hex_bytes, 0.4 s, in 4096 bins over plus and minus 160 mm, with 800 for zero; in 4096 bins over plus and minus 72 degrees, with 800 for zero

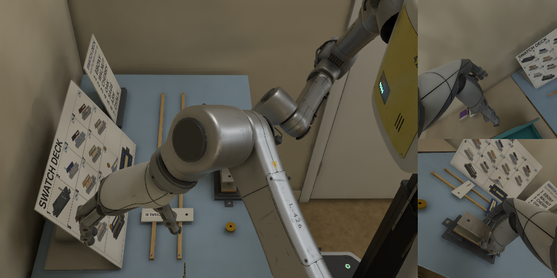R 80 1000 861, -3 100 0, -100 -3 -2, 38, tips 14 23 134, 25 77 135, 7 77 136, -11 46 60. L -98 597 387, 0 100 0, 100 0 2, 104, tips 9 10 133, 25 -112 135, 6 -113 135, -11 -113 131. Base. Camera 1076, 2 73 69, 100 -2 0

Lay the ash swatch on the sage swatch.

7FB7FE813800800800C7A800800800800800800800800800800800800800800800800800800000800800800800800800800800800800800800800800800
